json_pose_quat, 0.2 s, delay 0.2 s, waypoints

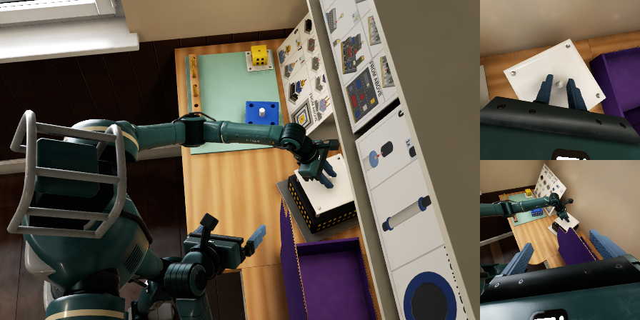R 364 -61 516, 46 69 -56, 89 -32 33, 110. L 653 232 152, 55 -23 -80, -39 -92 0, 28. Base. Camera 357 -547 1623, 2 51 -86, 100 -7 -1
{"right": {"position": [0.364, -0.061, 0.516], "rotation": [0.135, -0.678, -0.566, -0.450], "gripper": 0.110}, "left": {"position": [0.653, 0.232, 0.152], "rotation": [0.062, 0.930, -0.191, 0.308], "gripper": 0.028}, "base": [0.000, 0.000, 0.000]}

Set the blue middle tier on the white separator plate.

{"left": {"position": [0.628, 0.256, 0.214], "rotation": [0.040, 0.941, -0.123, 0.312]}}
